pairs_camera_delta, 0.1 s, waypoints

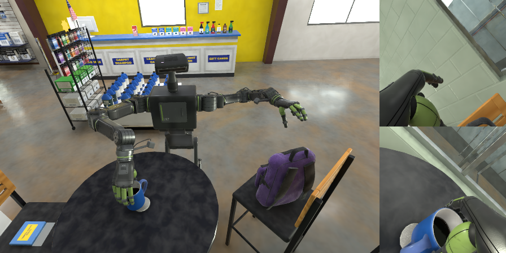R -226 260 762, 3 82 58, 4 58 -82, 77, tips 14 -1 126, 22 91 126, 4 92 126, -12 88 122, -28 89 109. L 499 -20 918, 29 93 -21, -19 27 94, 96, tips 15 12 123, 24 -106 124, 6 -106 125, -10 -40 66, -21 -39 60. Camera 744, -4 -81 -58

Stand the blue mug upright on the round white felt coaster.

R: position x=+18 y=+1 z=+8 rotation rx=+0.1 ry=+0.1 rz=-0.2 grip=-15 thumb thumb_x=+1 thumb_y=+20 thumb_z=+2 index index_x=-1 index_y=-20 index_z=-1 middle middle_x=+1 middle_y=-9 middle_z=-1 ring ring_x=+0 ring_y=+0 ring_z=+0 little little_x=+0 little_y=+0 little_z=+0 | L: position x=-1 y=+0 z=-1 rotation rx=+0.6 ry=-0.4 rz=+0.4 thumb thumb_x=+0 thumb_y=+0 thumb_z=+0 index index_x=+0 index_y=+0 index_z=+0 middle middle_x=+0 middle_y=+0 middle_z=+0 ring ring_x=+0 ring_y=+0 ring_z=+0 little little_x=+1 little_y=+0 little_z=+0
